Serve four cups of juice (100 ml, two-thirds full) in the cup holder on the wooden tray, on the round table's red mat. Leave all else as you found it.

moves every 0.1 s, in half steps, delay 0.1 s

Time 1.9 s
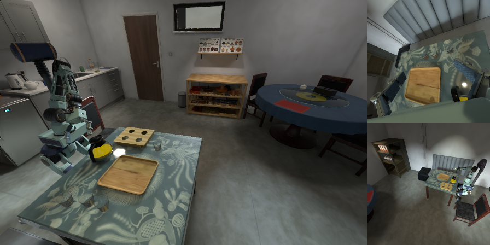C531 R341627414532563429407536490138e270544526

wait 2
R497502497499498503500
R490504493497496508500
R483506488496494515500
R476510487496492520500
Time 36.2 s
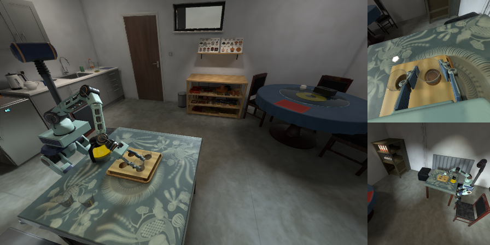C531 R423679415578561486482500402063e335580483

R497524499
R500518500
R500510500
hold
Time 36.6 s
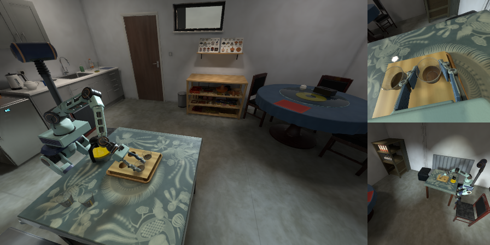C531 R423684415578561486482500402063e337583483

hold
R500500500500500500525
hold
hold
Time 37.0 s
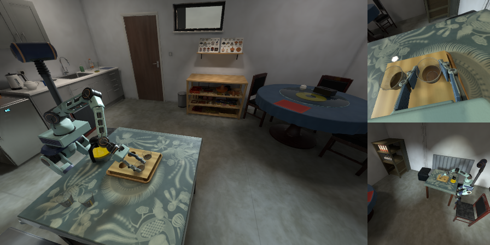C531 R423684415578561486482500402065e337584483

hold
hold
hold
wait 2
R490486502
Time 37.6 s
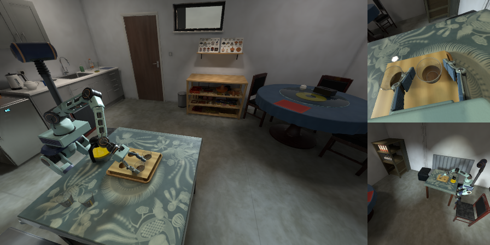C531 R423684415578561486482500402088e337584483

R479472503
R470460501
R463458495500502500500
R451458485501506502500
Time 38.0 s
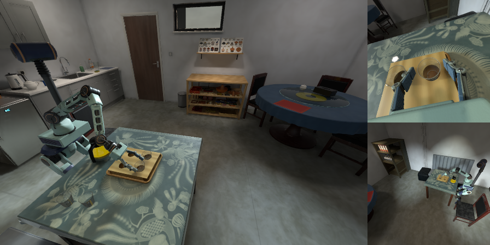C531 R419679415578561485481500402088e334579484

R442464469501508502503
R435474455501512502500
R428484443501514502503
R423490438501516502500e490486483
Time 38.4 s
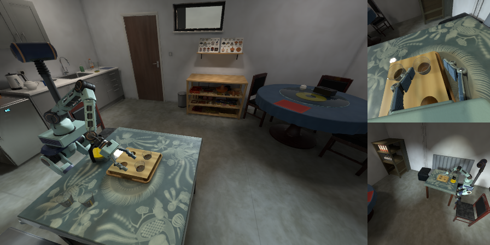C531 R407671409576561480475500403091e329570483

R421492433501518502503e493490484
R423496432501518502500
R423500432501516502500
R423504432501516502500
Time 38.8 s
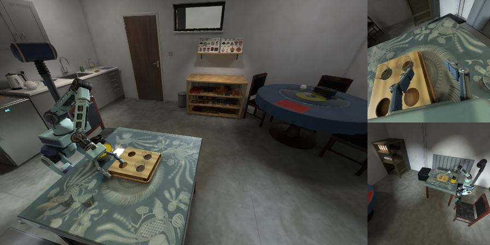C531 R390669394573562471463500407097e327567479

R421506433499518503500
R422510435499518503500
R422514435501518502500
R428514438501516502500
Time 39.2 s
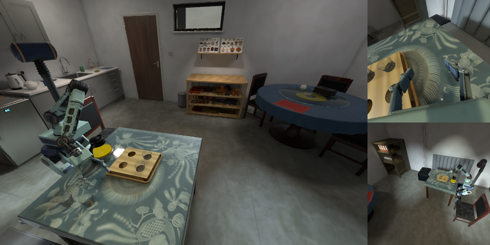C531 R372671380568563462451500413097e326567471

R435514444501514502500
R446514454501512502500
R459512464501510502500
R478506481
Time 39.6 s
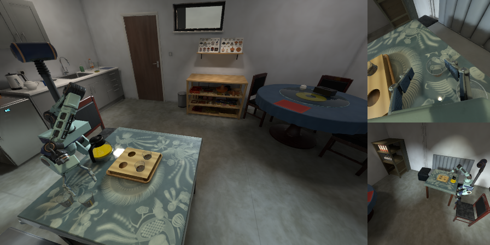C531 R358674367563564456442500418097e326570462

hold
hold
hold
R507510497500502500500
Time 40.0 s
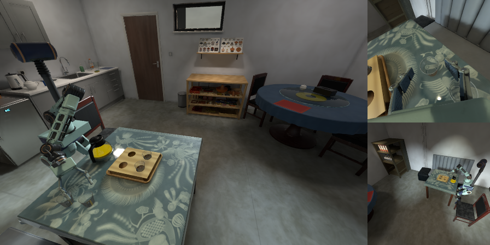C531 R355675365561565455441500420097e326571460

R514520492
R518528487
R517532485500502500493
R517532485
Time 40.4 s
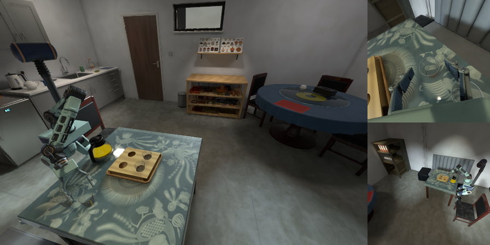C531 R358678363561565454440500420097e328574459

R517532485497500499492
R515526489
R512520492500500500500
R505510496
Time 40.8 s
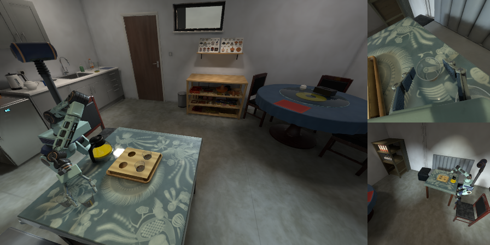C531 R362685360561564454440500420088e331581456

hold
R500500500
R500500500500500500475
hold
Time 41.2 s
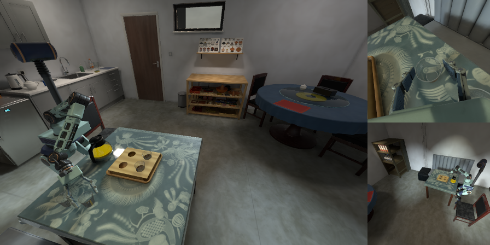C531 R362687360561564454440500420088e332582456

hold
hold
hold
hold
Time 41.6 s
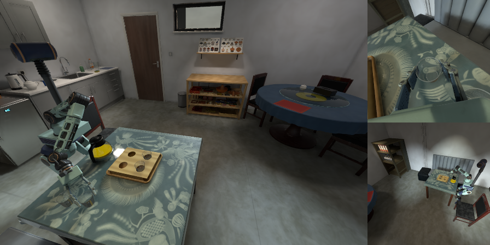C531 R362687360561564454440500420065e332582456

hold
hold
R502486505
R506472513
R513464529
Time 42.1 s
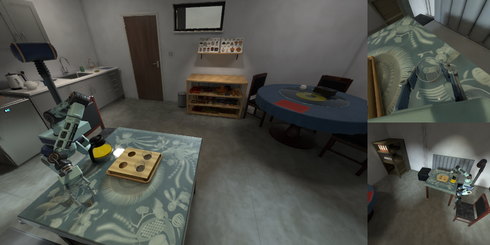C531 R363686360561564454440500420064e331581456

R521462545
R531462567
R536468583
R542472593500498500500
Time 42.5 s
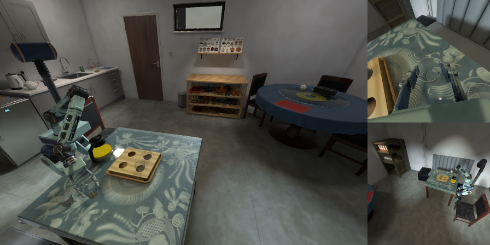C531 R367677370561564454440500420063e329573466

R543476595
R542478597
R542480597
R542484597500498500500
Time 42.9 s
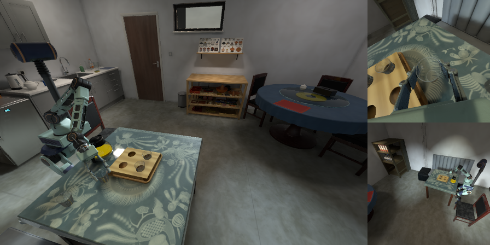C531 R376672391561564454440500420063e325565484

R544490596
R542498591
R538506584500498500500
R532510571
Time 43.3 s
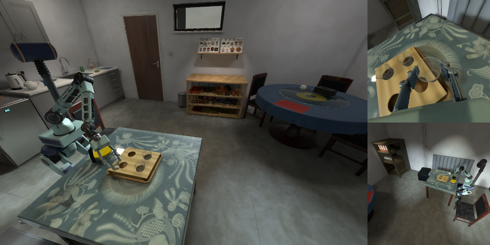C531 R385669412562564455441500419064e320562501

R524512553
R512508527
hold
R500500500
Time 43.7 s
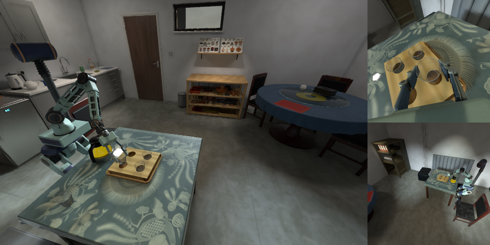C531 R390671423562564455441500419064e319565511

hold
hold
R497506499
R496512495
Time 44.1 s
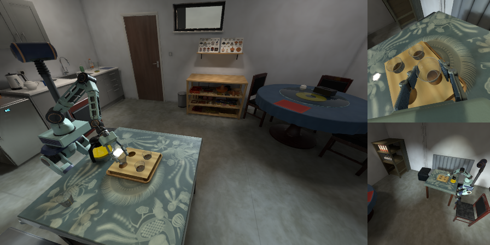C531 R390671423562564455441500419064e319564511

R496520495
R496524495
R498528496
R499530498
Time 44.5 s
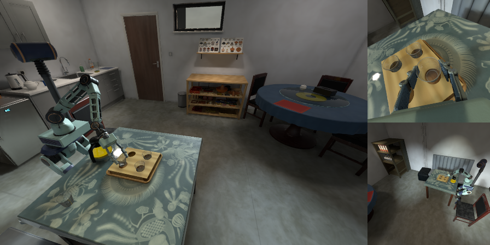C531 R389676422562564455442500419064e322568511

R500530500
R500530500
R500524500
R501518502
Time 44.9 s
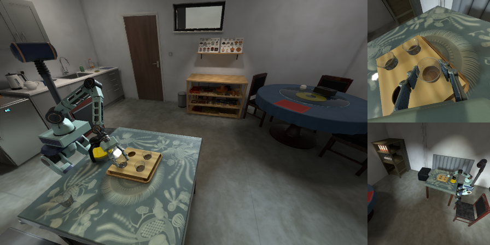C531 R389683422562564455441500419064e326574512

R501510502
hold
hold
hold
R499500498500500500524
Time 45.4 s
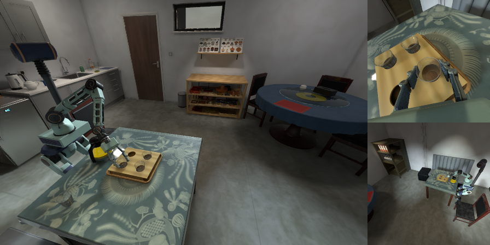C531 R389684423562564455442500419064e327577513

hold
hold
hold
hold
